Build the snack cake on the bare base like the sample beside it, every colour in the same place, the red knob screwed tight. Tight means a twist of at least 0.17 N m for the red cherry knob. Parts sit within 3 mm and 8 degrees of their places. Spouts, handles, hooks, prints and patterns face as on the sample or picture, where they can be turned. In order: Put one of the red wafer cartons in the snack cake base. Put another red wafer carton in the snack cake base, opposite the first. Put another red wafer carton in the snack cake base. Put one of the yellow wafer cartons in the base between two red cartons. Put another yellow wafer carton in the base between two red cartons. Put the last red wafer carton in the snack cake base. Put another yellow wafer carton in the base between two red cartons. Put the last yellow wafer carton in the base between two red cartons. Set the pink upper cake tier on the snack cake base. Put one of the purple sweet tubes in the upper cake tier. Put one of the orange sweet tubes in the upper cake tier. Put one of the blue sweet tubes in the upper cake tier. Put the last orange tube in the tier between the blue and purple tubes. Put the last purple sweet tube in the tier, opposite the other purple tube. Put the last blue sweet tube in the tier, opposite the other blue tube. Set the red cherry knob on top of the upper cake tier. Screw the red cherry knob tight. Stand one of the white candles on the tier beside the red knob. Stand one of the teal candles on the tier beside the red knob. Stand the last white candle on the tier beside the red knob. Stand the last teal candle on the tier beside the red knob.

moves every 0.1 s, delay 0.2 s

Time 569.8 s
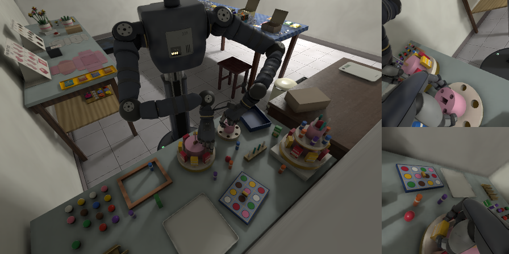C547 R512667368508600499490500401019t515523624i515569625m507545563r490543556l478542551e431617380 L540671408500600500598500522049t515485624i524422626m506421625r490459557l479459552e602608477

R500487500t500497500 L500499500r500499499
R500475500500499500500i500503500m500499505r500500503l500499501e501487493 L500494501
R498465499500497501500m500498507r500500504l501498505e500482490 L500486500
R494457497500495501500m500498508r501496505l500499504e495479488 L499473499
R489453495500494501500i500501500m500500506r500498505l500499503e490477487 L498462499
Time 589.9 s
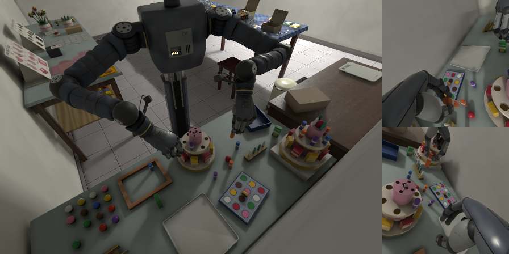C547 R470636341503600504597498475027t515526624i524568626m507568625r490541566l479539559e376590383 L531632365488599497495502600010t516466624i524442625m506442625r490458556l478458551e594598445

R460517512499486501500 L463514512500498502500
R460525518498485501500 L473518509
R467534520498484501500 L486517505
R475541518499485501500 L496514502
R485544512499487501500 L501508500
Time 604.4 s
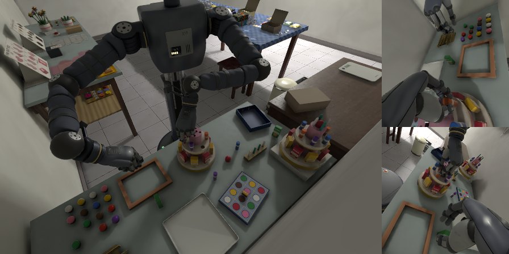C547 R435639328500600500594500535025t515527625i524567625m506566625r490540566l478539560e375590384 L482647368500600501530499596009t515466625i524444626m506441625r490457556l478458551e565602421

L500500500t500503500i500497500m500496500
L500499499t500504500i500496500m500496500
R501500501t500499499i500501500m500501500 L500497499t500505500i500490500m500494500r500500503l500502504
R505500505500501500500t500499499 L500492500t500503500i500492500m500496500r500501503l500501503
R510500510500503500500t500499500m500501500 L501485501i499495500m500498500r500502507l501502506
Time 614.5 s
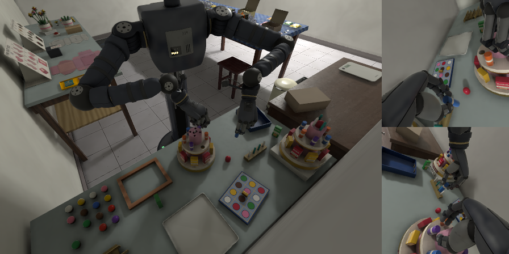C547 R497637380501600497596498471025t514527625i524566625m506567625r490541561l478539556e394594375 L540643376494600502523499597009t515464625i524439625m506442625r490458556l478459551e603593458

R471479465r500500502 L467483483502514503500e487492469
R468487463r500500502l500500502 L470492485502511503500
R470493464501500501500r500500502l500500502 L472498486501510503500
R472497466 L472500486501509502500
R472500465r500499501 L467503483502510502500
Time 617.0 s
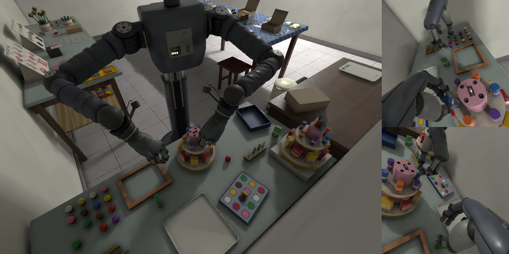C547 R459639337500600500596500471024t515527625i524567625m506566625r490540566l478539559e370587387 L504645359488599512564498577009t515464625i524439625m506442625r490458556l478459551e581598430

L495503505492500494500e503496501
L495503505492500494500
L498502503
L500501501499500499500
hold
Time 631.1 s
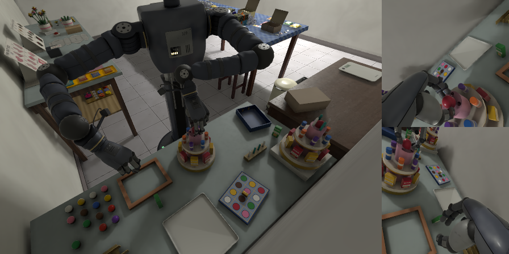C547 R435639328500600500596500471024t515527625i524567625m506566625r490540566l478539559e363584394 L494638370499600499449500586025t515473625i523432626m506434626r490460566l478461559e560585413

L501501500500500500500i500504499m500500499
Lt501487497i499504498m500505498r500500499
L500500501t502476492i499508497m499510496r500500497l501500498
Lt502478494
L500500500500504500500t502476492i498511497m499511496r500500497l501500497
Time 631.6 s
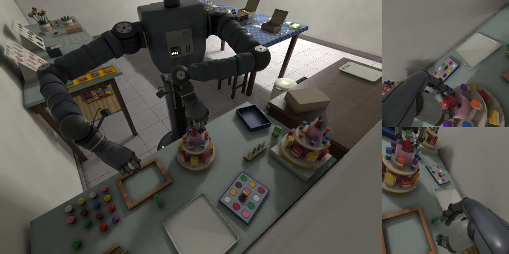C547 R435639328500600500596500471024t515527625i524567625m506566625r490540566l478539559e363584394 L494638370500600500443500582020t515472625i524437625m506437625r490460566l478461559e558586413

L500500500500515500500r500500497
L501500500500527500500r500500497l501500498e522489509
L501500500500540500500r500500497l500500498
L501500500500548500500t502475491i498512496m501511495r500500497l500500498
L501500500501551501500t502472489i498514495m500512494l500500498e536491523
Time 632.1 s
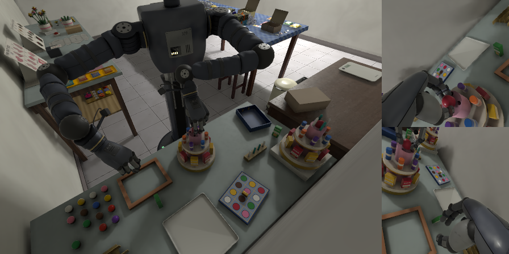C547 R435639328500600500596500471024t515527625i524567625m506566625r490540566l478539559e363584394 L494638371500600500463500593018t515470625i523437626m505439625r490460561l479460556e563583414

L500500500501551501500t502469487i498515494m500514493r500499498l500499498
L500500501500545501500r500499498l500499498e519485514
L501500501500539500500e510480507
L501500501500537500500m500515493r500499499l500499499
L500500500500535501500
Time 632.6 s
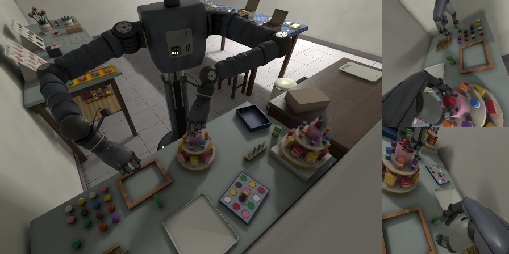C547 R435639328500600500596500471024t515527625i524567625m506566625r490540566l478539559e363584394 L494638371500600500557500582017t515469624i524437625m506438625r490460557l478459552e581575424

L500500500500534501500
L501500500500534500500r499498499l500499499
L500500500500536500500e489516492
L500500501500538500500
L500500501500543500500
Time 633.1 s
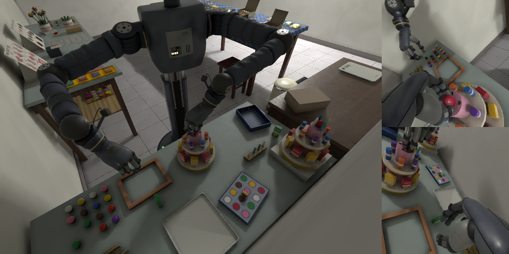C547 R435639328500600500596500471024t515527625i524567625m506566625r490540566l478539559e363584394 L494638370500600500596500529017t515469624i524437625m506437625r490458556l478458551e579579423

L500500501500548499500e466510478
L500500501500551499500
L500500501500552499500e453500476
L501500501500552499500
L501500501500552499500e449491481
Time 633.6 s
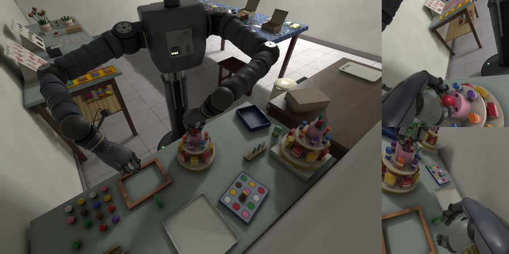C547 R435639328500600500596500471024t515527625i524567625m506566625r490540566l478539559e363584394 L494638370499600500583501444017t514469624i524437625m506437625r490457556l478458551e559584413

L501500501500546499500
L501500501499537499500t505471489
L501499501499522499500t502486496i499507498m500508497
Lt499500500i500499500m500499500
L502500501499499499500t499501500i500498500m500498500
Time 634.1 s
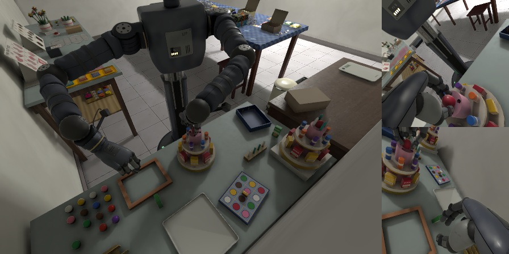C547 R435639328500600500596500471024t515527625i524567625m506566625r490540566l478539559e363584394 L494638370499600500516501401017t515470624i524437625m506438625r490457556l478458551e539581407

L502500500499497499500t499502500i500497500m500497500
L501500500500490499500t500503499i500496500m500496500
L501500500500480500500t501506499i500494500m500493500r500501502l500501502
L501500500500468500500t501505500r500501504l500501503e529502507
L501500500500458500500t501503500m500497500r501503505l500502503
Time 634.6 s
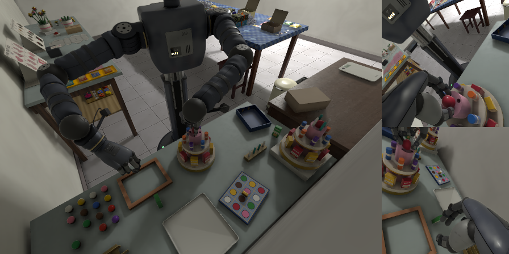C547 R435639328500600500596500471024t515527625i524567625m506566625r490540566l478539559e363584394 L494638370500600500525500403026t514474624i524433625m506434625r490457556l478458551e543582408

L501500501500452500500r500501506l501502505
L500500501500450501500r500500504l501501503e549504521
L500500501499450501500r500499503l500500503
L500500501499450500500r500500502l500500502e543494524
L500500501500452500500r500500502
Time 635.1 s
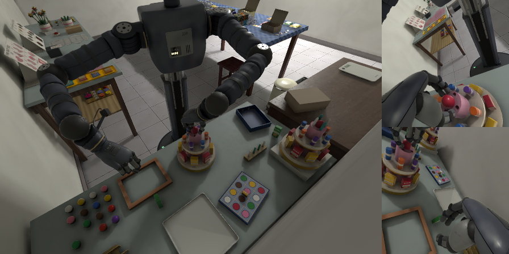C547 R435639328500600500596500471024t515527625i524567625m506566625r490540566l478539559e363584394 L494638370500600500589500454033t515478624i524429625m506429625r490459563l478460557e567584416

L500499500500456501500e527478517
L499499500499460501500r500500501l501500501
L499499500499464501500e508468506
L499500501500467501500e503478503
L500500501501468500500e502491502
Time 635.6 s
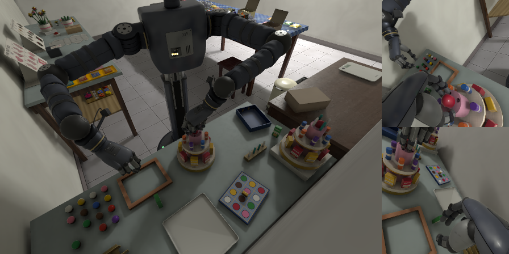C547 R435639328500600500596500471024t515527625i524567625m506566625r490540566l478539559e363584394 L494638370500600500593500536034t515478624i524429625m506429625r490459565l478461559e580571424

L501500501501468500500
L501500500500467500500
L499500499499465500500
L499500499500459500500
L499499499500453500500
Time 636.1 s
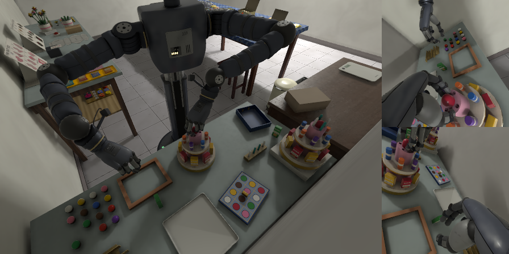C547 R435639328500600500596500471024t515527625i524567625m506566625r490540566l478539559e363584394 L494638371500600501561499580034t515478624i524429625m506429625r490459566l479460559e580569424

L499500499500451500500e469509479
L499500499500450500500
L500500500500450499500
L500500501500452499500t500497500i500503500m500504500e459510481
L500500501501459499500t500496500i500504500m500505500
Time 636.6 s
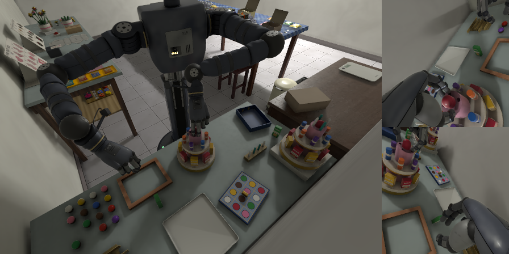C547 R435639328500600500596500471024t515527625i524567625m506566625r490540566l478539559e363584394 L494638370499600500469500595034t515478624i524429625m506429625r490459566l479460559e562577413

L500499500501470499500i500504500m500505500e475504491
L500500501501484499500t500497500i500504500m500505500
L500501501500495500500t500497500i500504500m500505500
L501501501500499500500t500497500i500504500m500505500e498496499
Lt500497500i499502500m500500499e498495499
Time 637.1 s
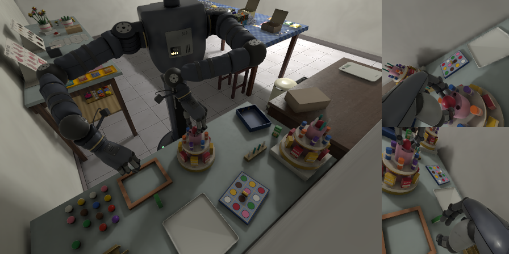C547 R435639328500600500596500471024t515527625i524567625m506566625r490540566l478539559e363584394 L494638371500600500423500564024t515473624i524434625m506436625r490459566l479460559e551579409

Lt500495499i499502499m500503498
Lt502483495i498508497m500508496r500500498l500500498
Lt503473490i498513495m499514494r500500497
L500499500500506500500t503472489i498515495m499515494l501500497
L500499500500516500500t503472489r500500497
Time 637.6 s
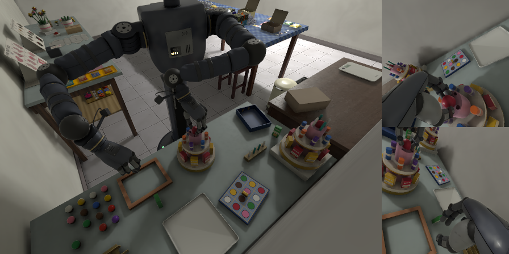C547 R435639328500600500596500471024t515527625i524567625m506566625r490540566l478539559e363584394 L494638371500600500423500564019t515471624i524436625m506438625r490459565l479460558e551578409

L500499500500528501500r500500497l501499498
L500499500500539501500l500500498
L500500500500544500500r500500497l500500498e535487515
L500500500500546500500
L500500500500546500500t502472489r500499497l500499498
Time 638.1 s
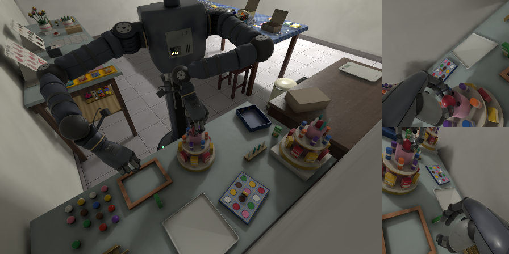C547 R435639328500600500596500471024t515527625i524567625m506566625r490540566l478539559e363584394 L494638371500600500455500589017t515470624i524437625m505439625r490459561l479460555e560575412

L500500501500546501500e531493521
L500500501500544501500
L500500501501541500500r499499498l500499499e513483511
L500500501501537500500
L500500501500531501500e502486503
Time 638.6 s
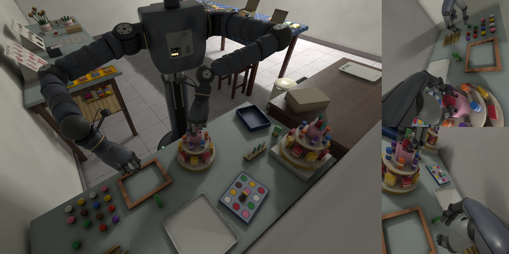C547 R435639328500600500596500471024t515527625i524567625m506566625r490540566l478539559e363584394 L494638371500600500546500589017t515470624i524437625m505438625r490459557l479459552e578567423

L500500501500525501500t501479493i498511497m500511496r500499499
L500500501500514500500t500493498i499504499m500504499r501500500
L500500501500502500500t500501500i500499500m500499500
L500500501501497500500t500502500i500498500m500498500r500501501
L500500501501495500500t500503500i500497500m500497500
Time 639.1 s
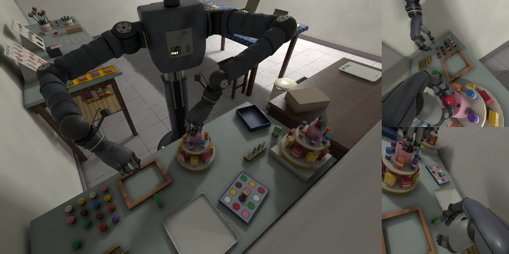C547 R435639328500600500596500471024t515527625i524567625m506566625r490540566l478539559e363584394 L494638370499600499580501560019t515471624i524436625m505438626r490458556l478458551e579564424

L500500501500487499500t501504500i500496500m500496500
L500500501500477499500t500505500i500494500m501493499r500501502l501502503
L500500500500466500500r500501506l500501502e497518496
L499500500500457500500i500498500m501497500l500502505
L500499499500453500500l500501504
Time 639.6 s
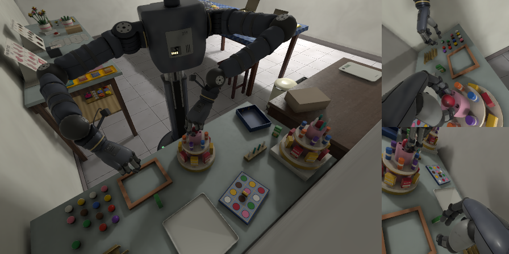C547 R435639328500600500596500471024t515527625i524567625m506566625r490540566l478539559e363584394 L494638371500600500560499580030t515476624i524430625m505431625r490459558l479460553e578566423

L500499499499452500500r500500502l500500503
L499500500500451500500r500500502l500500502e466509478
L499500500500451500500r500500502
L500500500500451499500i499500500r500500502l500500502e459505480
L500500501501452499500t500498500i499503500m500503500l501500502e457502482
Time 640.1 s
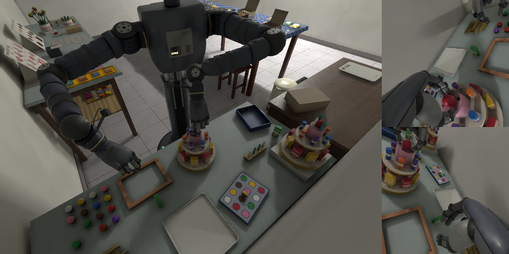C547 R435639328500600500596500471024t515527625i524567625m506566625r490540566l478539559e363584394 L494638370499600500474500597033t515477624i524429625m506429625r490460564l478461558e563574414

L500499501501459499500t500496500i500505500m500505500r500500501
L499500501501469499500m500505500e478521494
L500500501501483499500t500497500i500505500m500505500
Lt500497500i500505500m500505500
L501500500500499500500i500505500m500505500
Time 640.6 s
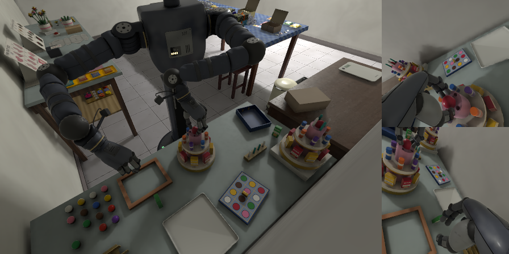C547 R435639328500600500596500471024t515527625i524567625m506566625r490540566l478539559e363584394 L494638371500600500416500554025t515474624i524434625m506434625r490460566l479461560e548580409

Lt500502501i500499500m500505500
L499500501500502500500t500491498i499504499m500504498r500500499l500500499
L499501501500512500500t502479494i498510497m500509496r500500497l500500497
L500501500500524500500t503470488i497516494m499514492
L500500500500536501500t502475491i498514495m499513494r500500497l501500497
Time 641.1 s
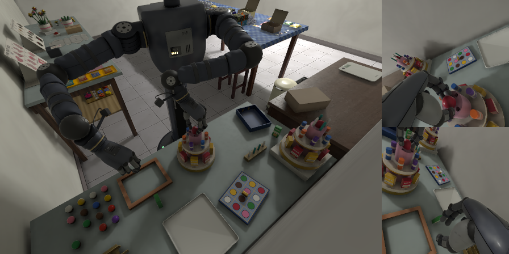C547 R435639328500600500596500471024t515527625i524567625m506566625r490540566l478539559e363584394 L494638371500600500415500553022t515473624i524436625m506438626r490460566l479461560e548580409

L500500500500546501500t502478493i498512496m500511495r500500497l501499498
L500500500500551500500t501481494i499511497l501499498e541486518
L500500501500552500500t502477492i498512496m500511495r500500497l500500498
L500500501500552500500t502474490i498513495m499513494l500500498
Re500499500 L500500501500552500500t502473489i497514494m499514493r500500497l500500498e532491522
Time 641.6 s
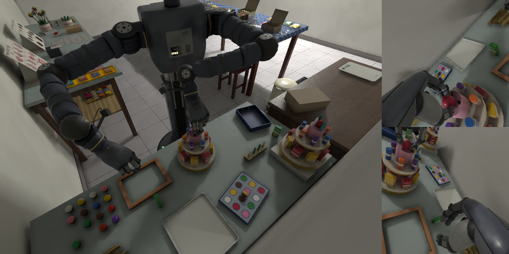C547 R435639328500600500596500471024t515527625i524567625m506566625r490540566l478539559e363584394 L494638370500600500472500596018t515471624i524438625m506439625r490460561l479460555e564574414

L500500501501546501500i497514495l500499498e521481516
L500500501501538501500t502474490r500499498l500499498
L500500501500534500500
L500500501500532500500
L500500501501531500500r499499499l500499499
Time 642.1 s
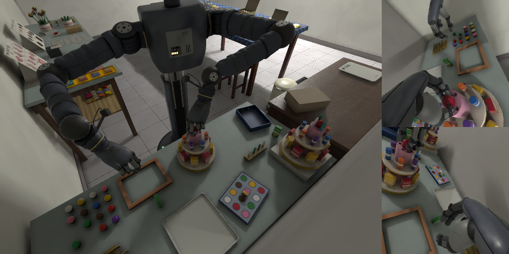C547 R435639328500600500596500471024t515527625i524567625m506566625r490540566l478539559e363584394 L494638371500600500563500578017t516470624i524437625m505438625r491459557l479459552e579566424

L500500500501530500500e500519499
L500500500500532500500e499540499
Re500500500 L500500501500537500500m500513494r500498499e493543496
L500500501500541500500
L500500501500546500500
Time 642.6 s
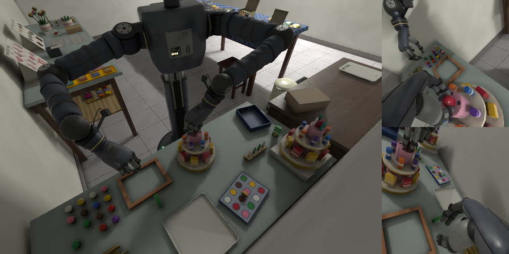C547 R435639328500600500596500471024t515527625i524567625m506566625r490540566l478539559e363584394 L494638370500600500596500527017t516470624i523437625m505438625r490458556l478458551e578579423

L500500501500550499500
L500500501500552499500e456502475
L500500501500553500500
L500500501500553500500e449494479
L500500501499552499500
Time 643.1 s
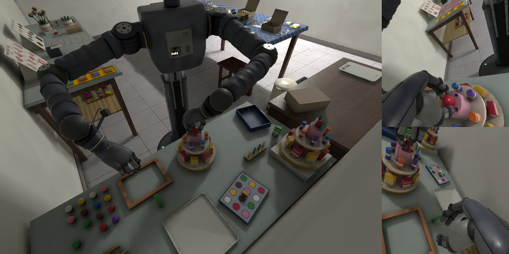C547 R435639328500600500596500471024t515527625i524567625m506566625r490540566l478539559e363584394 L494638370499600500580500440017t515470624i523437625m505438625r490457556l478458551e558585412

L500500501499544499500
L501500501500532499500t501479493i498512496m500511496
L501499501499517498500t500491498i499505499m500504499
L501500501499504498500t499500500i500499500m500499500
L501500500499498499500t500501500i500498500m500497500
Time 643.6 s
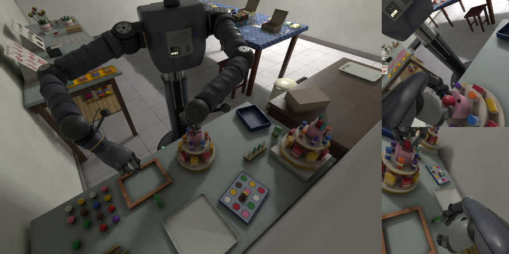C547 R435639328500600500596500471024t515527625i524567625m506566625r490540566l478539559e363584394 L494638371499600501514501401018t516471624i523438625m506439625r490457556l478458551e539583407

L501500500499495500500t500502500i500496500m500496500
L501500500500487500500t500503500i500496500m500496500e512499503
L501500500500476500500t500505500i500494500m500494500r500501502l500500502
L501500500500464500500r500502506l501502505
L501500501500454500500t500502500m501496500r500502504l500502503e545504514
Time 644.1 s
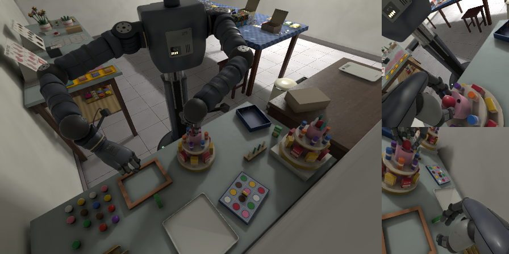C547 R435639328500600500596500471024t515527625i524567625m506566625r490540566l478539559e363584394 L494638371500600500523500403025t515474624i523434625m506435625r490457556l478458551e541583408

L501500500500449500500r500503504l501502505
L501500500500448500500r500502504l500500503
L500499500499448500500e546498524
L500499501499449501500l500500502
L500499501499454501500r500499502l501501502e532485520
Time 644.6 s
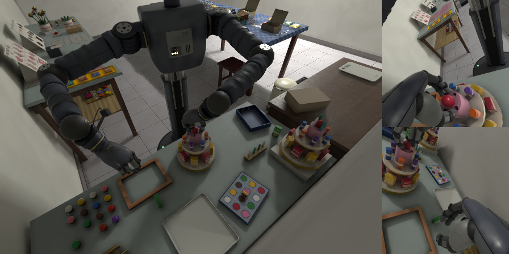C547 R435639328500600500596500471024t515527625i524567625m506566625r490540566l478539559e363584394 L494639371501600500589500453034t515478624i523429625m506429625r490461562l479460557e564585415

L500499500499460501500e521474513
L500500500500464500500
L499500500500466500500
L499500500500468501500r500500501e500469501
L500500501500470501500
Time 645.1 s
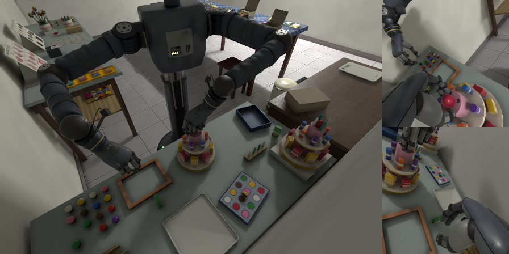C547 R435639328500600500596500471024t515527625i524567625m506566625r490540566l478539559e363584394 L494638371501600500591499541034t515478624i523429625m506429625r490460565l479461559e580572424

L500499501500469500500
L500499500500466500500
L500499499500465500500
L499500499500460500500
L500500500500453500500
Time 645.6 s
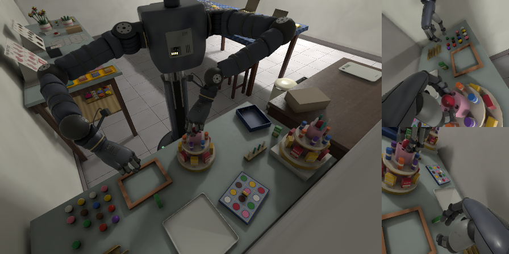C547 R435639328500600500596500471024t515527625i524567625m506566625r490540566l478539559e363584394 L494638371500600500551500586034t515478624i523429625m506429625r490460566l479461559e577567422

L499500500500449500500e467509478
L499500499500448500500
Re500500500 L500500499500448499500e458510479
L500501501500449499500t500499500i500501500m500502500
L500500501501455499500t500495500i500505500m500505500
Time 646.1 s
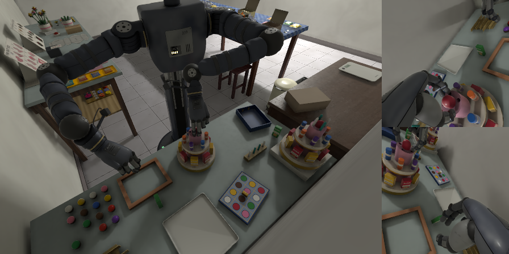C547 R435639328500600500596500471024t515527625i524567625m506566625r490540566l478539559e363583394 L494638370499600500473500596034t515478624i523429625m506429625r490460566l479461559e565572414

L500500501501465500500e475523493
L500500501500479500500t500496500i500505500m500505500
Lt500496500i500505500m500505500
Lt500496500i500505500m500505500
L500500500501500500500t500501500i500503500m500505500
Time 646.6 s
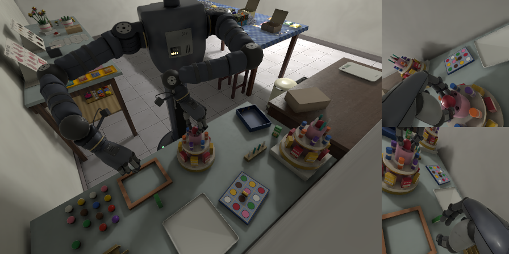C547 R435639328500600500596500471024t515527625i524567625m506566625r490540566l478539559e363584394 L494638371499600500416500554024t515473624i523434625m506434625r490460566l479461559e549582409

Lt500492498i499504499m500503498r500499499
Lt502479494i499509497m499508496r500500497l500500498
L499500501500508500500t503469488i498514494m499513493
L500500501500519500500t504470488r500500497l501500497e511484502
L501500500500530500500t504470488i497517494m499515493r500500497e520476505
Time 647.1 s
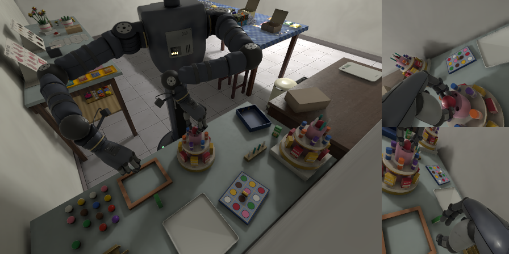C547 R435639328500600500596500471024t515527625i524567625m506566625r490540566l478539559e363584394 L494638371500600500416500554019t515471624i524437626m506437625r490460564l479461558e549581409

L500500500500540500500r500500497l501500497e532485511
L500500500500545501500r500500497
L501500500500547501500t503471488m500514494r500500497l500500498
L500500500500547500500r500500497l500500498
Re500501500 L500500500500546500500e532492520
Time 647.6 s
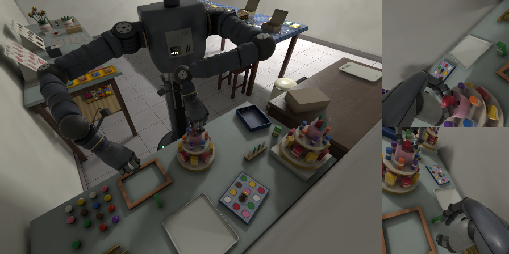C547 R435639328500600500596500471024t515527625i524567625m506566625r490540566l478539559e363584394 L494638371500600500470500595018t515470624i523436625m505438625r491460560l480461555e566574415

L500500501500545500500
L500501501500544501500r499499499l500499499
L500501501501540501500e512488510
L500500501500534500500
L500501501500531500500t502471489r500499499l500499499
